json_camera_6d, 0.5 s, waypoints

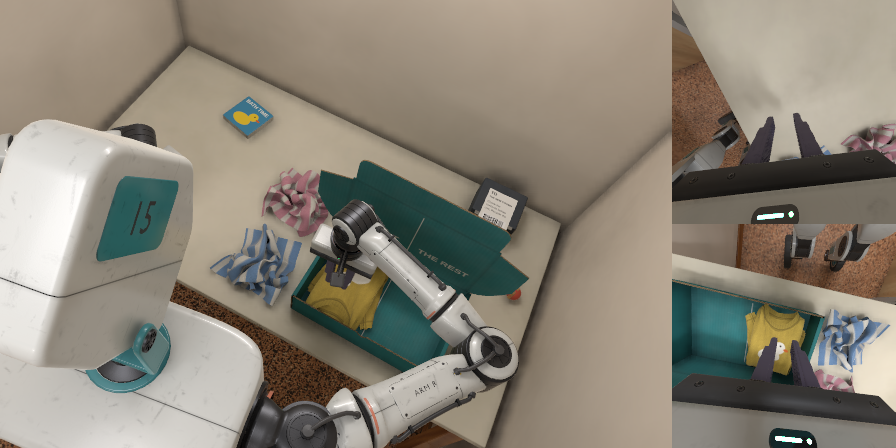R 4 117 1120, -11 46 88, -91 -40 10, 26. L -379 -39 1211, -5 42 91, 63 -69 36, 35. Base. Camera 1179, 11 -47 -88
{"right": {"position": [0.004, 0.117, 1.120], "rotation": [-0.403, 0.788, -0.465, -0.909, -0.404, 0.104], "gripper": 0.026}, "left": {"position": [-0.379, -0.039, 1.211], "rotation": [-0.775, -0.589, 0.229, 0.630, -0.690, 0.357], "gripper": 0.035}, "base": [0.000, 0.000, 0.000]}

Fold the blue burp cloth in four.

{"right": {"position": [-0.016, 0.093, 1.133], "rotation": [0.014, 0.891, -0.454, -0.993, -0.039, -0.108], "gripper": 0.026}, "left": {"position": [-0.344, -0.040, 1.216], "rotation": [-0.840, -0.505, 0.198, 0.539, -0.737, 0.408], "gripper": 0.030}, "base": [0.000, 0.000, 0.000]}
